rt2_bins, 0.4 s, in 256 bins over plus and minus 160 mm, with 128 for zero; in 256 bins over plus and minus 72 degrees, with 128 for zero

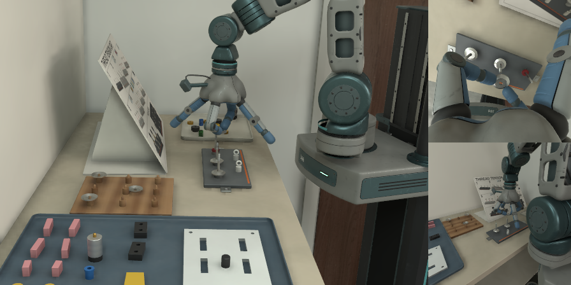R 393 -42 82, 1 -1 -100, -67 -74 0, 22, tips 0 -20 127, 125 0 137, 0 21 127, -126 0 136. Base. Camera 873 1170 504, -34 -89 -32, -94 34 4

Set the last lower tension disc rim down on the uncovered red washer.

0 116 82 124 129 128 111 244 128 128 128 128 128 128 128 128 128 128 128 128 128 128 128
